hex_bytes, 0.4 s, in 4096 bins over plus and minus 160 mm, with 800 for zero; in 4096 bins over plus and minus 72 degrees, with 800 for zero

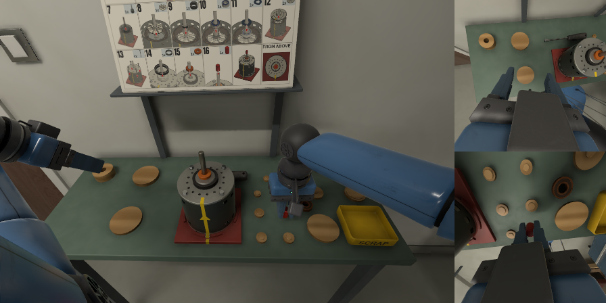R 128 475 324, 0 100 0, 100 0 0, 17. L -322 288 333, 20 82 54, 94 0 -34, 66. Base. Camera 1314, -3 64 77, 100 5 0

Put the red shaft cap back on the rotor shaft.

864619444803808709FF78008008008008008004D7800800800
